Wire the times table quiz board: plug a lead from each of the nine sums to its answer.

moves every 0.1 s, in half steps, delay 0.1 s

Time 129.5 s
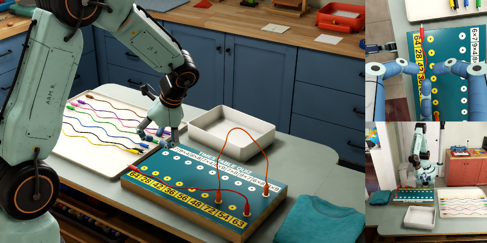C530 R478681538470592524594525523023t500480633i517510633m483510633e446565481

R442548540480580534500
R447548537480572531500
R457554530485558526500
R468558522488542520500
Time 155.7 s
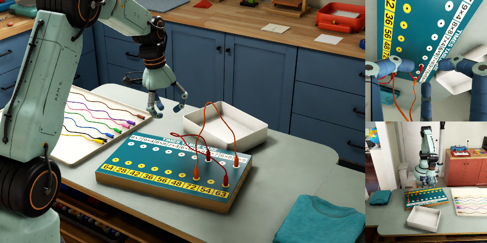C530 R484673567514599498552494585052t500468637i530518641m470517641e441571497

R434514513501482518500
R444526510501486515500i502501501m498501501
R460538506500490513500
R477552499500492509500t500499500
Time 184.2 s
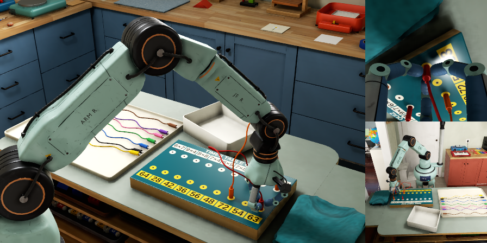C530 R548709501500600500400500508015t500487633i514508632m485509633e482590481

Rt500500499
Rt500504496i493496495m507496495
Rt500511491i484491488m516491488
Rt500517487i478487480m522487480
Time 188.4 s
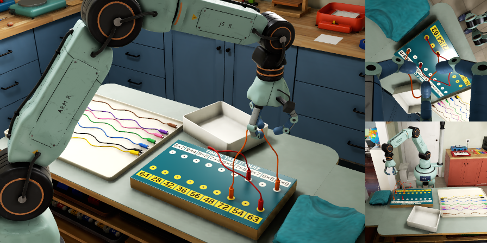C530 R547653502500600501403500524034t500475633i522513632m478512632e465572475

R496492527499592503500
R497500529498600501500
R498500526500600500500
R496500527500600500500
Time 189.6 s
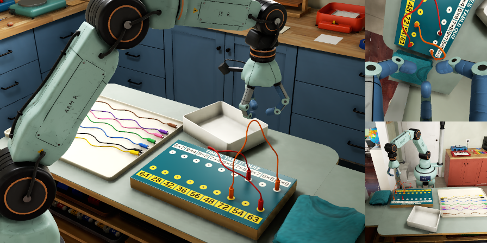C530 R545651519499600500577501564034t500475633i522513632m478512632e467576481

R496500527500598500500
R496500527500600500500
R496500527501600502500
R496500527501598502500
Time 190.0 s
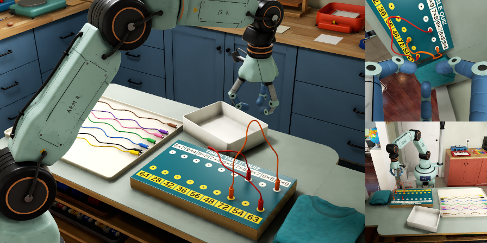C530 R544651525500600500600500494034t500475633i522513632m478512632e468578484

R498500526500598500500
R498502526500596500500
R497510524500590500500
R497530520500574500500
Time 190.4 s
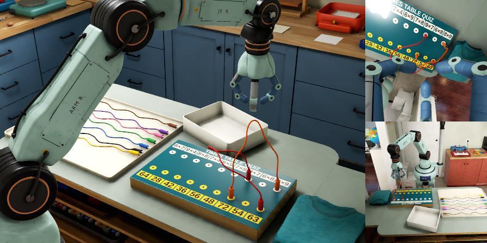C530 R544651531499600500570500428034t500475633i522513632m478512632e469580486

R498552513500550500500
R499576507500526500500
R501592502502510499500
R500598500
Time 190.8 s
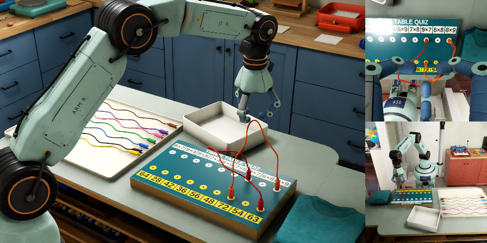C530 R543665534500600500543500410034t500475633i522513632m478512632e470582489

R500594500
R500590500
R500580500
R500566500500500500500
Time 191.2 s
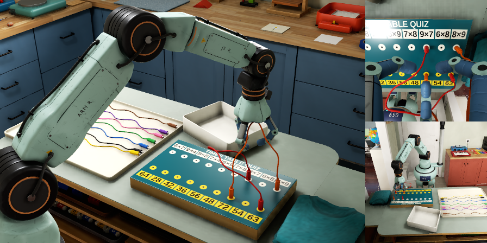C530 R543685534500600501543501410034t500475633i522513632m478512632e474587491

R500552500
R500538500
R500524500
hold
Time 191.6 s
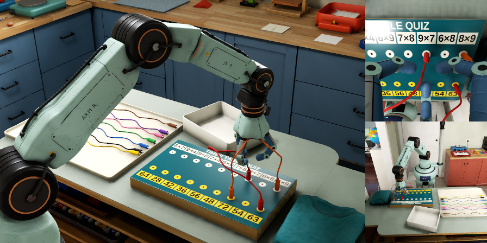C530 R543696534499600500543501410034t500475633i522513632m478512632e477591493

hold
hold
hold
R502514499t500502500
R502526499t500505498i495497498m505497498
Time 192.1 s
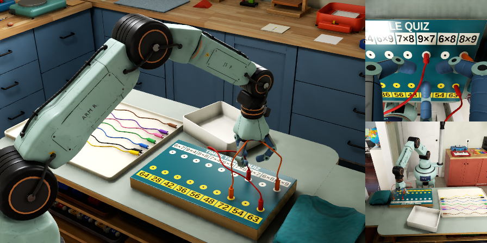C530 R543697534500600500543501410034t500475633i522513632m478512632e477592494

R501532502t500506500i496498500m504498500
R501534502i496498500m504498500
R500534500i497498501m503498501
R500530500i498499500m502499500
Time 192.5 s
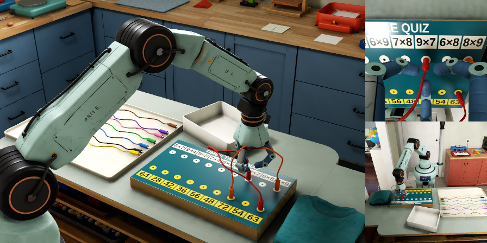C530 R544703534499600500543501410025t500481632i518511632m482510632e479595495

R500522500t500505496i492495495m508495495
R500518500t500502500i498499500m502499500
Rt500504497i493496496m507496496
R500502500t500498502i502501502m498501502
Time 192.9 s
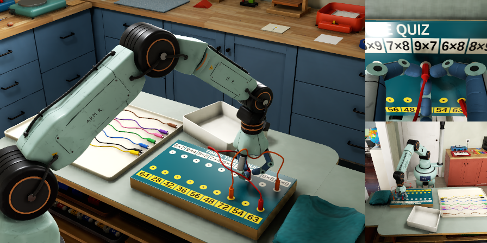C530 R544709534499600500543501410014t500484631i513507630m487507630e481598496

Rt500503499i496497498m505498498
Rt500508495i489494493m511494492
Rt500516489i481489483m520489483
Rt500512492i485492488m515491487
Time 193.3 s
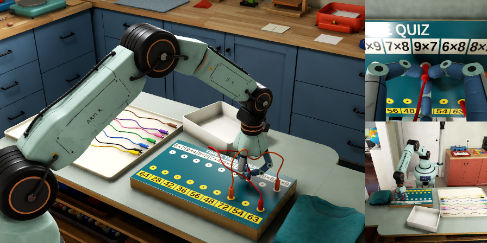C530 R543709534499600500543501410009t500486630i510506630m490506630e481598496

Rt500511493
Ri485491488m516491487
Rt500511492i484491487m516490486
Rt500512492i484491486m517490485
Ri483491485
Rt500512491i483490485m518490484
Ri482490484
Rt500513490m519489482
R500498500i481489483
R500496500t500514490
Ri481489482m520488481
Rt500516488i479488480m521488479
Ri479488479
hold
hold
R500496500
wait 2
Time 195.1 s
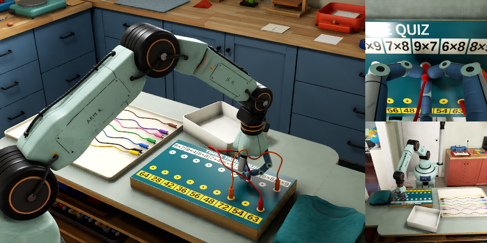C530 R544709534499600500543501410008t500487631i510506630m490506631e481598496

R500494500
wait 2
R498498501t500508494i488493490m512493490
R498502501t500500499i499500500m501500500
Rt500498500i502501500m498501500
Rt500496500i504502500m496502500
R499502498t500489502i510505501m490505501
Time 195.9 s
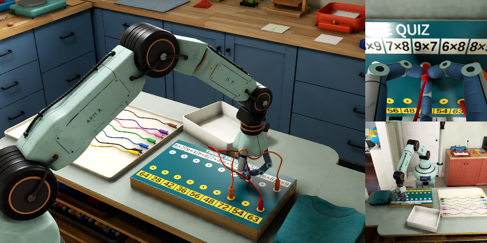C530 R543709534500600501543501410010t500486631i510506631m489507631e480598496

Rt500489501i511506501m489506501
Rt500493501i508504501m493504501
hold
Ri501501501
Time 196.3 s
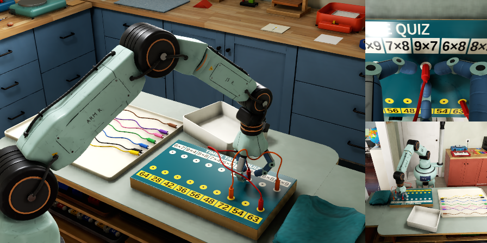C530 R543709534500600501543501410032t500475632i521512632m479512632e481598496

R500498500
R500482500
R500460500
R500432500
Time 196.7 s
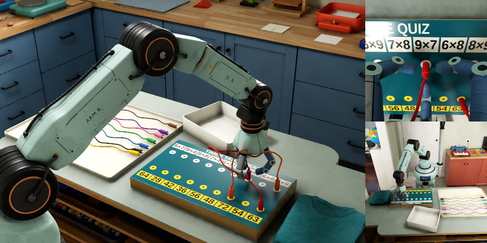C530 R543706534500600501543501410034t500475632i522513633m479512632e480597495

R500408500
R500394500
R500390500
R500386500
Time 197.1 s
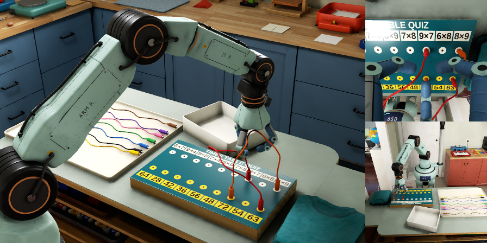C530 R543685534500600501543501410034t500475632i522513633m479512632e475589492

R499386498
R499390498
R500400500
R501424502
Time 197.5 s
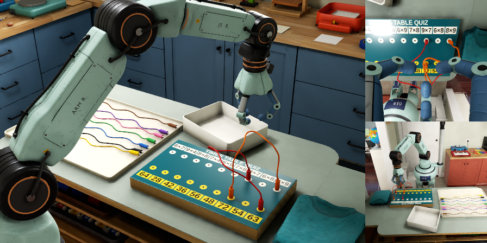C530 R543661534500600501543501410034t500475632i522513633m479512632e470582489

R501452502
R500478500
R500494500
hold
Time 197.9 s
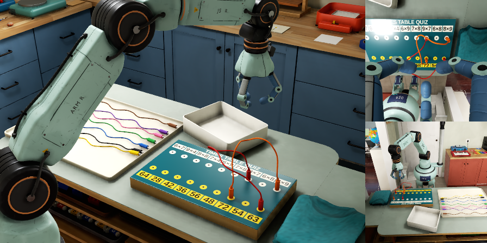C530 R543651534500600500543501410034t500475632i522513633m479512632e469580488

hold
hold
R493500499498484496500
R486500499498466492500
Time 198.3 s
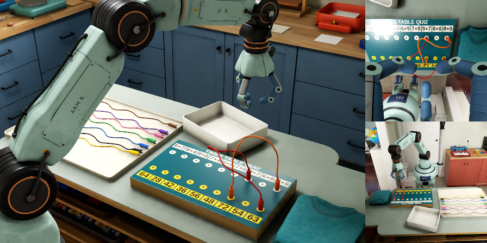C530 R543651534500600500544500410034t500475632i522513633m479512632e469581488

R474500498495444487500
R464500497491424482500
R457500496487410480500
R454500495482404480500t500498500i502501500m498501501
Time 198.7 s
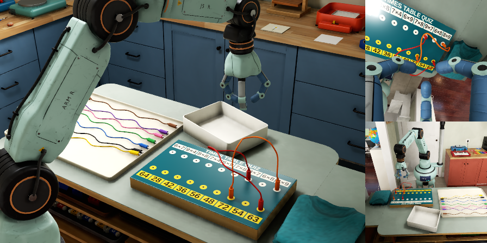C530 R536651533514599497585487449034t500475632i522513633m479512632e457571485

R457500496476404481500
R457500496473402483500
R457502496469406485500
R456502494466408484500
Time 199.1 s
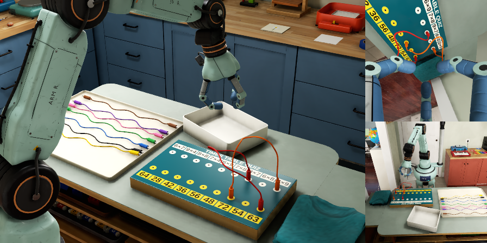C530 R528651532528596495595473513037t500473632i523514633m477513633e448566482

R457504492461406482500
R461506487457410484500
R464510483452412487500
R468514479448414487500
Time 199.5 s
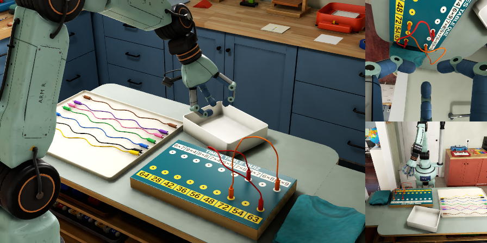C530 R519652529547588491551481584038t500473632i524514633m477513633e436560475

R469516476445416487500
R468518474441420488500
R468518474438422490500
R470518473435424489500
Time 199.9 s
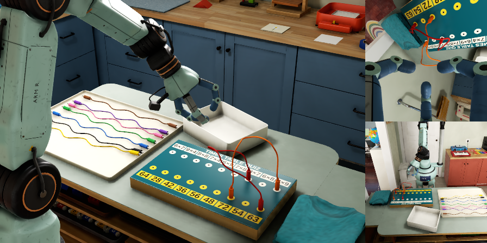C530 R513655525560580489498516599038t500473632i524514633m477513633e432558472

R470518473431426490500
R470518473427428492500
R471518475427434492500
R473520476428440493500
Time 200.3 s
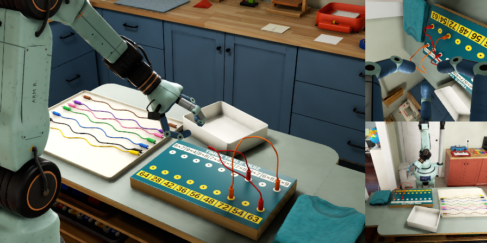C530 R507659519572568486453563562038t500473632i524514633m477513633e429558470

R480534479438452495500
R488550486454466495500
R496570493473482496500
R504584500488494499500
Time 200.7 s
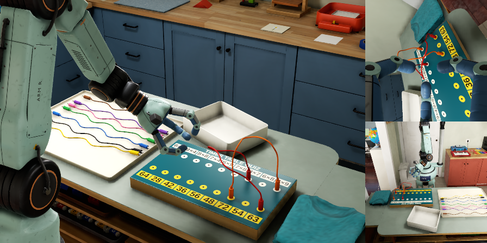C530 R503668515580558485444582513038t500473632i524514633m477513633e431559476

R513584502
R520576503
R527554504
R530538504
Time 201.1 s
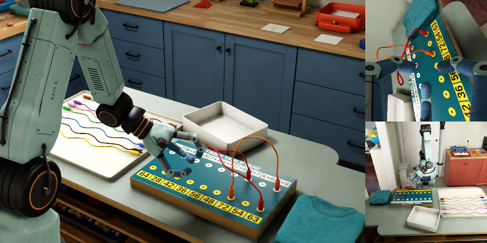C530 R506685516580557484443582510038t500473632i524514633m477513633e439568492

R525522505
R518512504
R510504501
hold
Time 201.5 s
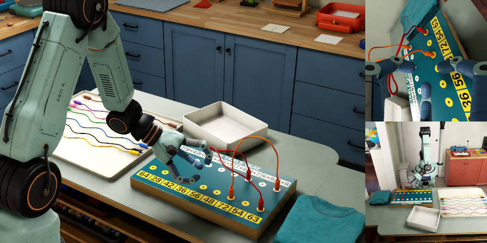C530 R511690517580558484443582510038t500473632i524514633m477513633e445572497

hold
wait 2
R503504501
R510508501
R518510504
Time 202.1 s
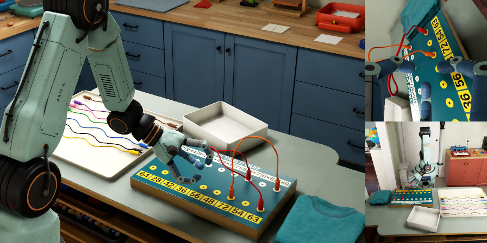C530 R512690517580558485443582510038t500473632i524514633m477513633e445572497

R525510505
R532506505
R541496508
R543486508501500497500
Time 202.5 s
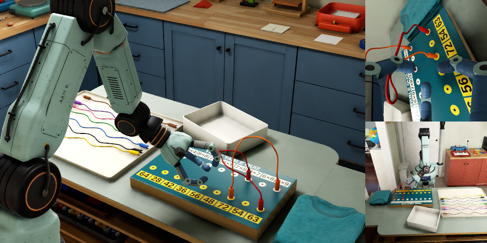C530 R517692518580558484443582510038t500473632i524514633m477513633e448575498

R545480508
R546476509
R546474509
R549476510
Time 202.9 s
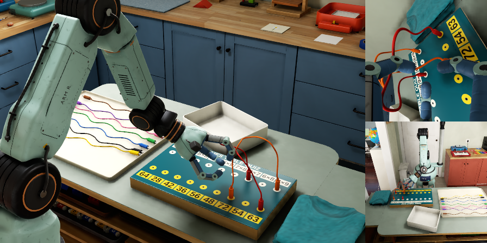C530 R527688519581557484444582511038t500473632i524514633m477513633e451574496

R549480510
R548484508
R546484509
R543488508
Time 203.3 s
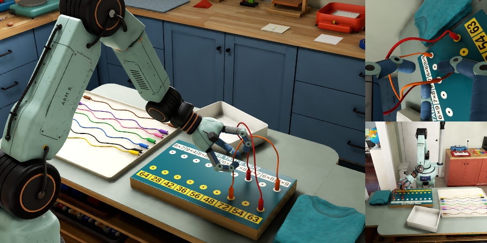C530 R538683521581557484444582511038t500473632i524514633m477513633e454575495

R541492508
R530494504
R518496504
R508498502
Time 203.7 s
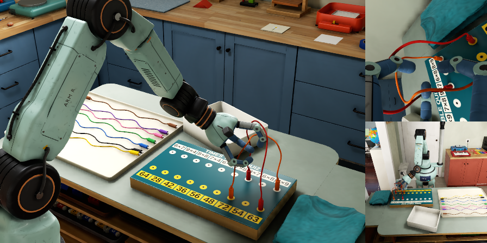C530 R546681523581557484444582511038t500473632i524514633m477513633e457576495

hold
hold
Rt500495500i504502500m495503500
Rt500492505i510506508m489506508
Rt500489508
